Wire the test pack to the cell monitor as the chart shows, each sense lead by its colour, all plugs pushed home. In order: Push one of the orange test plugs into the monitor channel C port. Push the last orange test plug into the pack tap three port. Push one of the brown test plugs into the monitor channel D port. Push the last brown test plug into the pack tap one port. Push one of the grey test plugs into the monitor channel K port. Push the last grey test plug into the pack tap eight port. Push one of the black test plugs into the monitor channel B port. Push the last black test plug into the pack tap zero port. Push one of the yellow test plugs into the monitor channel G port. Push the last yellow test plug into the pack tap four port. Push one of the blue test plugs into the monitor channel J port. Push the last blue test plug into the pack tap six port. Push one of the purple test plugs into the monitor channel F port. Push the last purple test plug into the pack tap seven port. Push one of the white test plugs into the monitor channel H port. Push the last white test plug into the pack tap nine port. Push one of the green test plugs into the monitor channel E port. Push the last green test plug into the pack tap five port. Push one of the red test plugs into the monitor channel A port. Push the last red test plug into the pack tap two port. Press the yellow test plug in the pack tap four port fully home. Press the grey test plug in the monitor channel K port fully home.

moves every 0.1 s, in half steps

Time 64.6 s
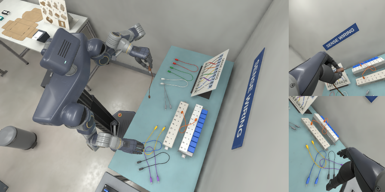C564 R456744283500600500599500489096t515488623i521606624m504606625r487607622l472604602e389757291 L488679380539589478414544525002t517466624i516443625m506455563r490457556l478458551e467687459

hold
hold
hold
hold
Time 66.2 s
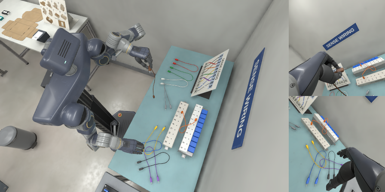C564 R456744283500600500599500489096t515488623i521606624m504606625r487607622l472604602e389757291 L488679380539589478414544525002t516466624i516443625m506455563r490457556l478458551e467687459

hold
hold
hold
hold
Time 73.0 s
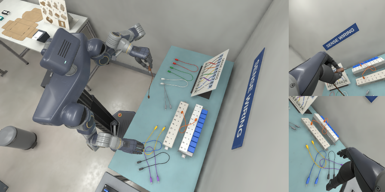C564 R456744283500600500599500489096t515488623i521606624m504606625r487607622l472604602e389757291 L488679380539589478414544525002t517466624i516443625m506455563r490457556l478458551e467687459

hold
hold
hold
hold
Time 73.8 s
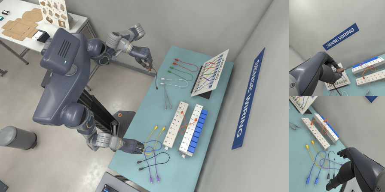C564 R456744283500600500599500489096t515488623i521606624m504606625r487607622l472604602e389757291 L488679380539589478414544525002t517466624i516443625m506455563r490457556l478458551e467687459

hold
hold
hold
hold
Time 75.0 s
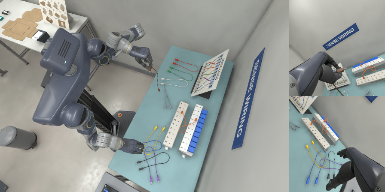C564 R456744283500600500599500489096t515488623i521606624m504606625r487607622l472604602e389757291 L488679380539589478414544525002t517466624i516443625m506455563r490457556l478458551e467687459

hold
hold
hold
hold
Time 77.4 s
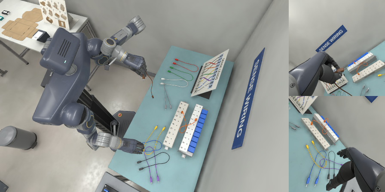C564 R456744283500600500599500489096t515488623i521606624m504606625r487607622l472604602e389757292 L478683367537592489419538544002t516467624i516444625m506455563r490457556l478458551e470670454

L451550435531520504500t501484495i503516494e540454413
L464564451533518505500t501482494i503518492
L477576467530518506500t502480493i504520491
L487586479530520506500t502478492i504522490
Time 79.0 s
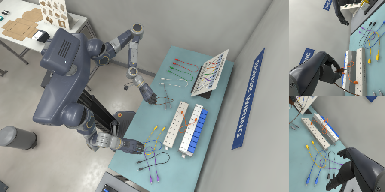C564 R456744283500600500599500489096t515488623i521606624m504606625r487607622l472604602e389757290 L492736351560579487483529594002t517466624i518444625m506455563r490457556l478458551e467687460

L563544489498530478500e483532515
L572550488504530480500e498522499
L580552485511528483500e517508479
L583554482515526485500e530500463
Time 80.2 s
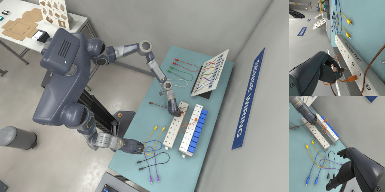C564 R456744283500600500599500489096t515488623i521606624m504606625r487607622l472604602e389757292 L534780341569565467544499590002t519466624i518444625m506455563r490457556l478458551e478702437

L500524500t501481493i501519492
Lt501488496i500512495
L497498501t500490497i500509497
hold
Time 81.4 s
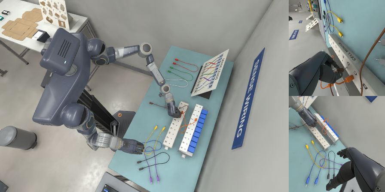C564 R456744283500600500599500489096t515488623i521606624m504606625r487607622l472604602e389757292 L535783340575560472544486589002t519466624i516443625m506455563r490457556l478458551e478704434

L499506502
L499506502
L497508501
hold
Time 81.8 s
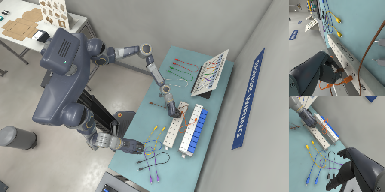C564 R456744283500600500599500489096t515488623i521606624m504606625r487607622l472604602e389757292 L535784340575559472544486589002t518466624i516443625m506455563r490457556l478458551e478705433

Lt499488496i502513495
Lt500486495i503515494
Lt500483494i503517493
L500502504t501478492i504522490
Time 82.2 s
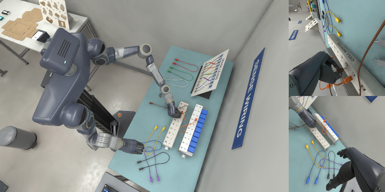C564 R456744283500600500599500489096t515488623i521606624m504606625r487607622l472604602e389757292 L534785340575559472544486589002t518466624i516444625m506455563r490457556l478458551e478706433

L503510508t503467485i507533482r499500501
L506520511t503464482i508535479r499500500
L505532513i508536478
L505536515
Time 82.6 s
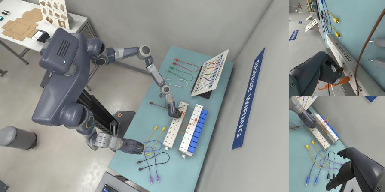C564 R456744283500600500599500489096t515488623i521606624m504606625r487607622l472604602e389757292 L535788341575559472544487589000t517464624i516443625m506455563r490457556l478458551e477709433

L507532516t503464481
hold
hold
hold
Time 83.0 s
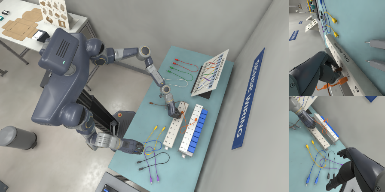C564 R455744283500600500599500489096t515488623i521606624m504606625r487607622l472604602e389757292 L535788342575559471544487589000t514462623i516441626m506455563r489457556l478458551e476711434

hold
hold
L502508505502498501500t503482493i504521492
L499500502500500500500t501500500i500501500
L500500500t500501500i500499500
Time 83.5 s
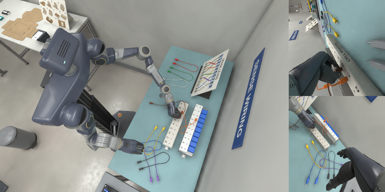C564 R456744283500600500599500489096t515488623i521606624m504606625r487607622l472604602e389757292 L535788341575559471544488589002t514464623i516439626m506455563r489457556l478458551e476711434

Lt499502500i499498500
Lt499503499i499497499
Lt500505500i499497499m500500502r500501502l500501501
Lt501504501m500499504r500500504l501503503
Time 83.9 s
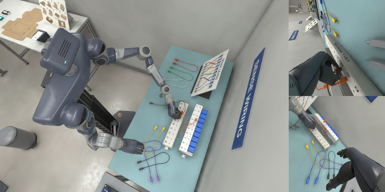C564 R456744283500600500599500489096t515488623i521606624m504606625r487607622l472604602e389757292 L535788341575559471544487589008t513468623i515436625m507455564r490458557l478459552e476711434

Lt501503501i500499500m500501504r500501503l500501504
L497498501t501502501m500502507r500502506l501501503
L496496500i500501500m500501506l500499504
Lm500499504r500499503
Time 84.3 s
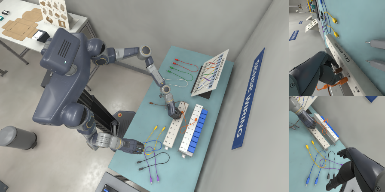C564 R456744283500600500599500489096t515488623i521606624m504606625r487607622l472604602e389757292 L535788341575559471544487589010t514471624i515435626m507456571r490460563l478460557e476710434

L497498501m500500502r500500502l500500503
Lm500500502r500500502
hold
Rm500499500
Ri498500500m500485500r500492501l500499501
Ri496500500m500453485r500462496l502480507 Ll501501501
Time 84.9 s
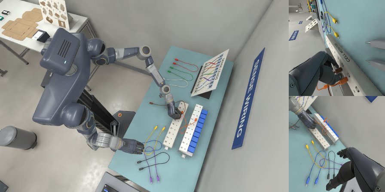C564 R456744283500600500599500489096t515488623i521606624m504602626r487605622l472604602e389757292 L535788341575559471544487589010t515471624i515435626m507456574r490459566l478460559e476710434

Ri495500500m501446465r502438471l505448498
Rm502461454r503449450l507439471
Ri498500500m502484466r503477453l505462452
Rl502489465
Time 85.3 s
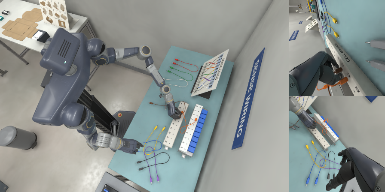C564 R456744283500600500599500489072t515488623i516604624m506545579r490540575l479538576e389757292 L535788341575559471544487589010t515471624i515435626m507456574r490459566l479461560e476710434

Rr500500492l500501484
hold
Rr500500499 Le495512502
Rl500500499
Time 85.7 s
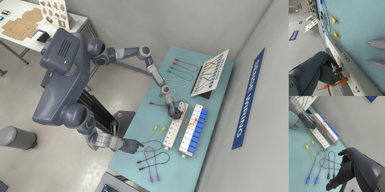C564 R456744283500600500599500489072t515488623i515606624m506543575r490540567l479539561e389757292 L535788341575559471544487589010t515471624i515435626m507456574r490459566l479461560e475711435

Le490520504
hold
Le487524505
Le485528505
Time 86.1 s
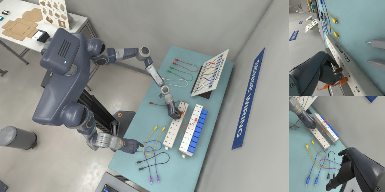C564 R456744283500600500599500489072t515488623i515606624m506543575r490540567l478539560e389757291 L535788341575559471544487589010t515471624i515435626m507456574r490459566l479461560e473715436

Le483528504
Le482528501
Le482530501
Le480534501
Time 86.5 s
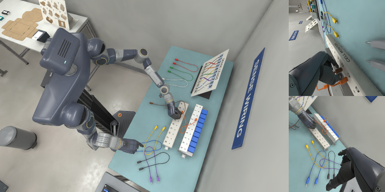C564 R456744283500600500599500489072t515488623i515606624m506543575r490540567l478539560e389757292 L535788341575559471544487589010t515471624i515435626m507456574r490459566l479461560e470721437

Le477536499
Le474538496
Le471540490
Le470542488
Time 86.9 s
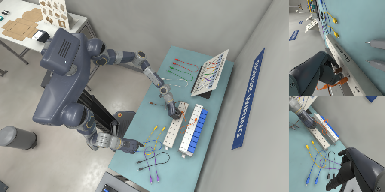C564 R456744283500600500599500489072t515488623i515606624m506543575r490540567l478539560e389757292 L535788341575559471544487589010t515471624i515435626m507456574r490459566l479461560e464729436

Le467542484
Le467542480
Le467540476
Rt500502500i500499500 Le468538474
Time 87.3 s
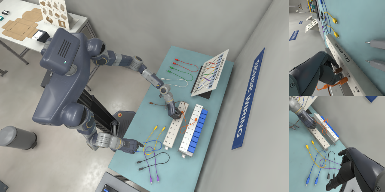C564 R456744283500600500599500489072t515488623i515606624m506543575r490540567l478539560e389757292 L535788341575559471544487589010t515471624i515435626m507456574r490459566l479461560e457738432

R499498502502496501500t500510502i500491502 L492486503e475526488
R500496504505490504500t500513501i500488501 L484470508
R504498512508482506500t500514501i500485501 L472446521498500499500
R510502523512474507500t500511500i500488500 L462428534496498500500
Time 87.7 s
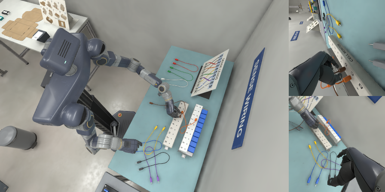C564 R457744284497600503600503497051t515501625i515592625m506543575r490540566l478539560e389755285 L532782344576559471544487589010t515471624i515435626m507456574r490459566l479461560e451742434

R517510542516470509500t500511500i500488500 L456422549493496501500
R524518557515468511500t500512500i500488500 L456426560490496503500
R529526570515468511500t500511500i500488500 L459434569490496503500
R534532581516470509500t500509500i500488500 L461440575492496503500
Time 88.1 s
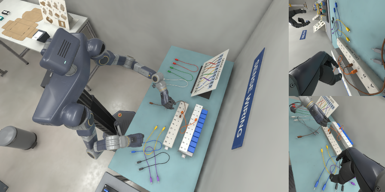C564 R461747294489599512598509518032t515514625i515578626m506543575r490540566l478539560e394753278 L524767354576558470542493591010t515471624i515435626m507456574r490459566l479461560e440745444

R536536586514472508500t500509500i500495500 L462444577494496504500
R536538586514472508500t500508500i500495500e531496493 L462448582494496504500
R536538586515474506500t500505499i500492499m500500499r500500499l501500499e533494492 L463450584
R536540586513476505500t500501500i500499500 L463452584498498504500
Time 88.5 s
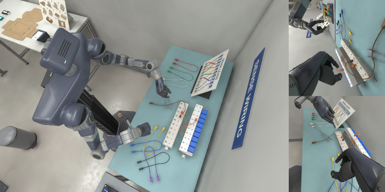C564 R470756315477595520590513543015t515525625i515567625m506543574r490540566l479539560e401752277 L515754374576558470539498592010t515471624i515435626m507456574r490459566l479461560e427746450

R536540586513476505500t500507498i500494498 L464456587498498504500
R536540586513476505500t500501500i500502500 L467458590498498504500
R535542583513478505500m500500501 L467460590500498506500
R534542585513478505500 L467460590500498506500
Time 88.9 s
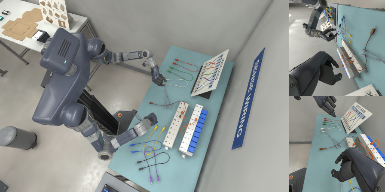C564 R478765334468592523579513560012t515527624i516566625m507543574r490540566l479539559e412751276 L508745394575560471537500593010t515471624i515435626m507456574r490459566l479461560e418744456

R534542585513476505500 L467460590500498506500
R534544585513474505500 L467460590501498507500
R535546583514474508500 L469460591503498508500
R535546583514474508500 L471462592503498508500e486470533
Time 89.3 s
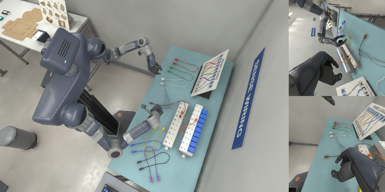C564 R485775353457587524565512575014t515527624i516567625m507543575r490540566l479539559e428746279 L502737414572564473535500594010t515471624i515435626m507456574r490459566l479461560e412738463

R530546579517472507500 L472462590504498510500e494470530
R524546573517470507500 L470460589505496515500
R519546560517470507500 L471460587505494519500
R511542546517472507500 L473462582508494523500
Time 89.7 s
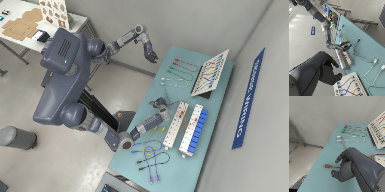C564 R490784367447582522548507588014t515527624i516567625m507543575r490540566l479539559e445740290 L497730432567570477532500595010t515471624i515435626m507456574r490459566l479461560e410730471

R505532530515476506500 L482470560508494523500e503434545
R498522514511482505500 L490482529507494520500
R497512503507488503500 L495492507504496512500
L497498497502498505500
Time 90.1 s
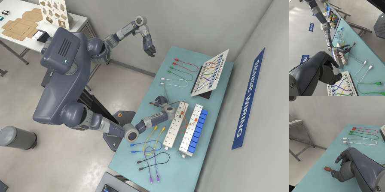C564 R491791373439576520531500595014t515527624i516567625m507543575r490540566l479539559e452736300 L493726443556581484528500596010t515471624i515435626m507456574r490459566l479461560e410720477

L497498497
hold
hold
hold
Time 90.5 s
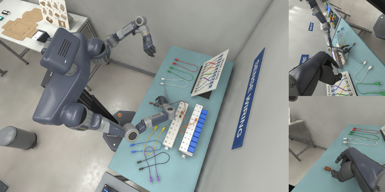C564 R491791373439577520531500595014t515527624i516567625m507543575r490540566l479539559e452736300 L493726443555582484528500596010t515471624i515435626m507456574r490459566l479461560e411720477

R496498498
L498500495
R495498496
hold
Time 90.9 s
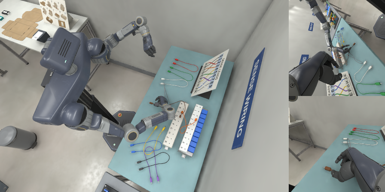C564 R491791373439577520531500595014t515527624i516567625m507543575r490540566l479539559e451736300 L493726443555582484528500596010t515471624i515435626m507456574r490459566l479461560e411720477

hold
R498498499
R496498500 L498498499
R484502502500502500500
R471508503
